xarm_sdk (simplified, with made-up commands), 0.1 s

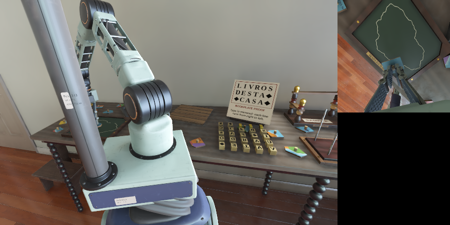R 451 347 87, -1 0 -100, 68 -73 0, 11. Base. Camera -397 -31 488, 91 -6 -42, -9 -99 -7
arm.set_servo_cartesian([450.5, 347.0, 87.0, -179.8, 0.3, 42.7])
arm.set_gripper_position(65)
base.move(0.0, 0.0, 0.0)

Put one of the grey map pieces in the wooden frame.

arm.set_servo_cartesian([470.0, 406.9, 87.0, -179.4, -0.6, 54.2])
arm.set_gripper_position(42)
